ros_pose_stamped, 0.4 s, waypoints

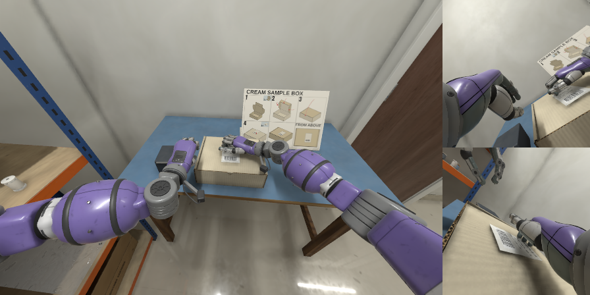R 651 -99 70, 38 44 -81, 51 63 58, 0, tips 65 96 80, 23 80 105, 4 83 110, -13 78 106. L 562 44 172, 72 -14 -68, -66 17 -73, 18, tips 15 -30 124, 21 -63 125, 5 -63 125, -12 -64 121. Base. Head -6 41. Camera 166 -8 532, 75 -8 -65, -10 -99 0
right_pose: {position: {x: 0.6512, y: -0.0985, z: 0.0696}, orientation: {x: 0.318, y: 0.897, z: 0.286, w: 0.108}}
right_gripper: {position: 0.0000}
right_thumb: {thumb_x: 0.0646, thumb_y: 0.0957, thumb_z: 0.0796}
right_index: {index_x: 0.0228, index_y: 0.0804, index_z: 0.1049}
right_middle: {middle_x: 0.0044, middle_y: 0.0829, middle_z: 0.1102}
right_ring: {ring_x: -0.0128, ring_y: 0.0779, ring_z: 0.1059}
left_pose: {position: {x: 0.5617, y: 0.0442, z: 0.1715}, orientation: {x: -0.568, y: 0.719, z: -0.304, w: 0.260}}
left_gripper: {position: 0.0177}
left_thumb: {thumb_x: 0.0148, thumb_y: -0.0304, thumb_z: 0.1244}
left_index: {index_x: 0.0207, index_y: -0.0632, index_z: 0.1255}
left_middle: {middle_x: 0.0046, middle_y: -0.0631, middle_z: 0.1249}
left_ring: {ring_x: -0.0123, ring_y: -0.0636, ring_z: 0.1213}
base: {forward: 0.0000, left: 0.0000, turn_left: 0.000}
head: {pan: -0.105, tilt: 0.714}

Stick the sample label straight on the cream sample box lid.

right_pose: {position: {x: 0.6110, y: -0.1229, z: 0.0640}, orientation: {x: 0.342, y: 0.890, z: 0.281, w: 0.111}}
right_thumb: {thumb_x: 0.0654, thumb_y: 0.0950, thumb_z: 0.0799}
right_index: {index_x: 0.0231, index_y: 0.0801, index_z: 0.1050}
right_middle: {middle_x: 0.0046, middle_y: 0.0816, middle_z: 0.1128}
right_ring: {ring_x: -0.0133, ring_y: 0.0780, ring_z: 0.1064}
left_pose: {position: {x: 0.5626, y: 0.0459, z: 0.1715}, orientation: {x: -0.568, y: 0.719, z: -0.304, w: 0.260}}
left_thumb: {thumb_x: 0.0147, thumb_y: -0.0298, thumb_z: 0.1243}
left_index: {index_x: 0.0207, index_y: -0.0638, index_z: 0.1254}
left_ring: {ring_x: -0.0123, ring_y: -0.0637, ring_z: 0.1213}
head: {pan: -0.102, tilt: 0.714}
